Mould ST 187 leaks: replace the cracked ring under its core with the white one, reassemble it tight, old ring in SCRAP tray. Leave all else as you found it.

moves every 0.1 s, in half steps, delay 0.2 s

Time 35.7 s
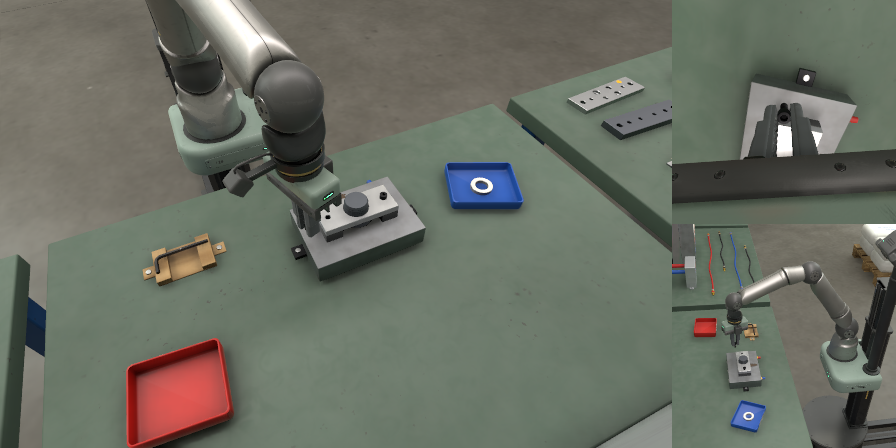C551 R485624347500600500446500584012e435545420

R470538457500582500500
R473540457500582500500
R475538461500582500500
R479534469500580500500
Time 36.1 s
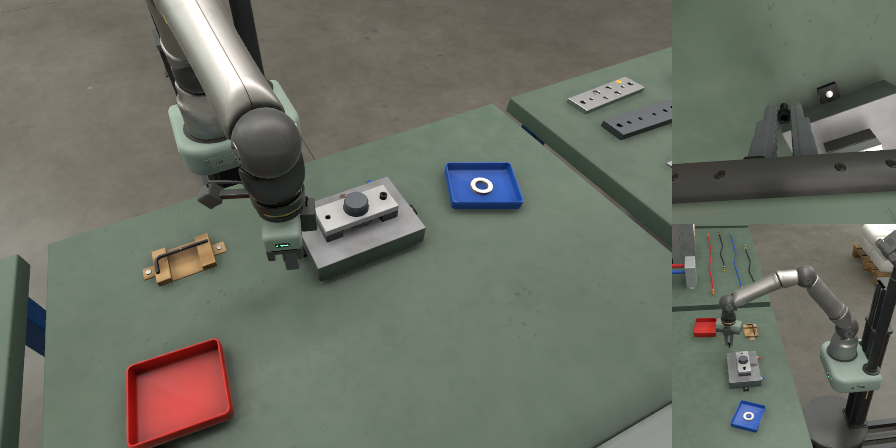C551 R479633338500600500506500600012e437549414

R486524479500576500500
R493518490500568500500
R498516496500548500500
R497514500500528500500
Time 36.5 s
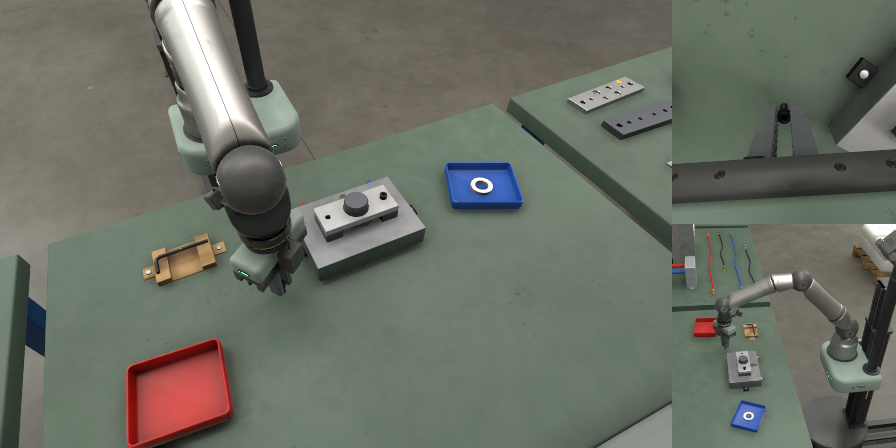C551 R475639333500600500559500581012e440553412

R502510501500512500500
R502504501
hold
R498500499500500500510
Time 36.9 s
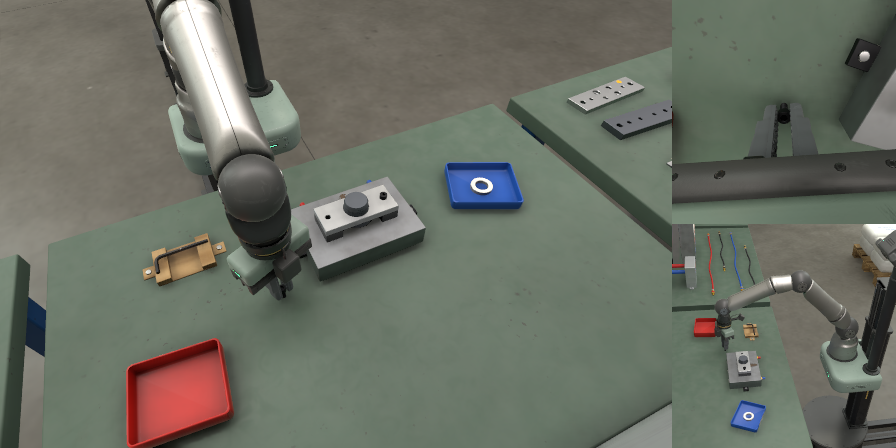C551 R475641333500600500569500572012e441553412

R498500499500500500509
R500500500
hold
hold
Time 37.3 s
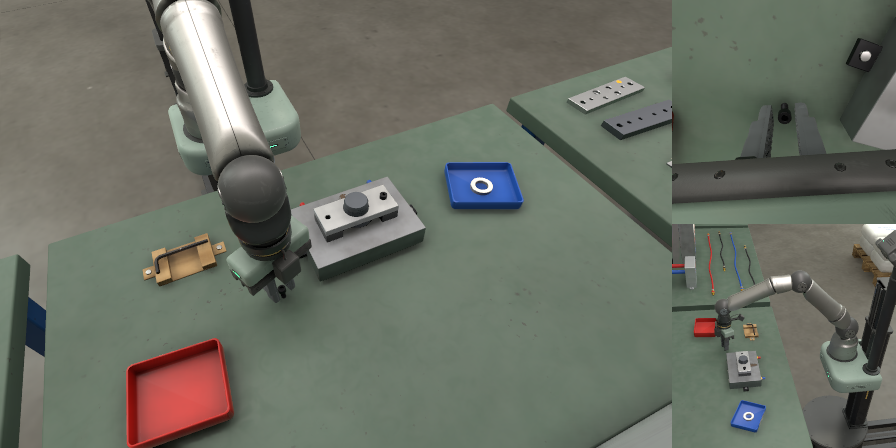C551 R475641333500600500569500572021e441553411

hold
R500488500500502500500
R500478500500506500500
R505474504500518500500
R513474513500536500500
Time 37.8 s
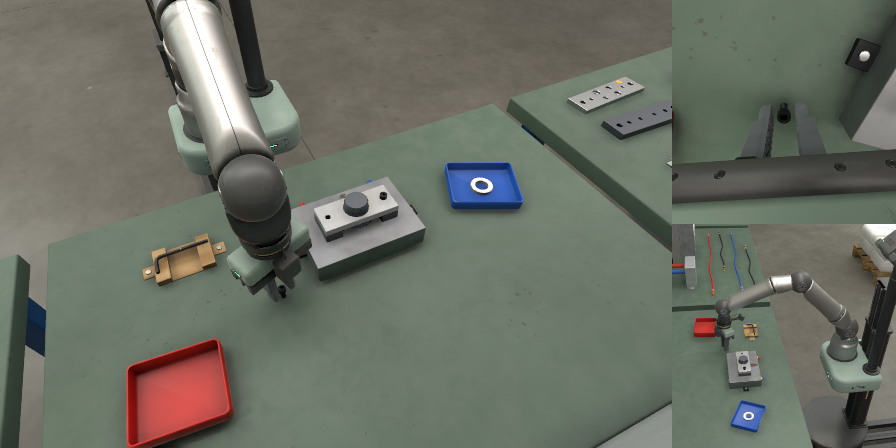C551 R475639333500600500570500571021e441552412

R532464530500558500500
R552456547500576500500
R568450562502584501500
R575448570502586501500
